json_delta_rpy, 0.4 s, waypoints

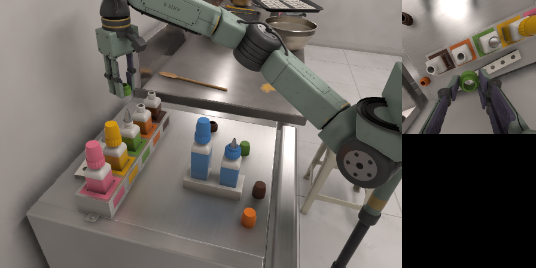R 825 -44 177, 0 -1 -100, 39 92 0, 34. Base. Camera 466 581 538, 19 -79 -58, -96 -26 5

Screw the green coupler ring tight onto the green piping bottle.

{"arm": {"position": {"x": -42.1, "y": 73.5, "z": 23.0}, "rotation": {"roll": 0.4, "pitch": 0.5, "yaw": 10.9}, "grip": 0.20}, "base": {"forward": -0.1, "left": 0.1, "turn_left": 0.0}}
